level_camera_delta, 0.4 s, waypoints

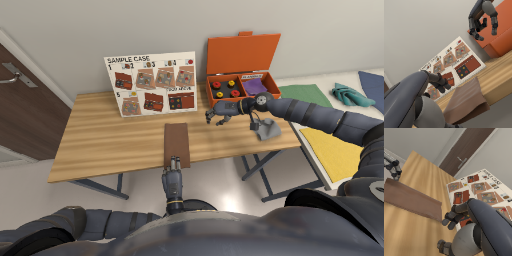R 99 563 383, -30 95 6, -93 -31 20, 26, tips 15 26 124, 24 67 125, 7 67 125, -10 40 66, -21 39 60. L -67 648 201, -10 65 75, 9 76 -65, 70, tips 15 -4 124, 23 -89 125, 6 -89 125, -10 -40 66, -22 -39 60. Base. Head -8 58. Camera 1526, 0 85 53, 100 0 0

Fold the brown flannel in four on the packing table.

R500500500500500500501t500500500i500500500m500501500r500501500l501500499 L497525521511504501500t500500500i500500500m500500500r500500500l500500500 B499500500
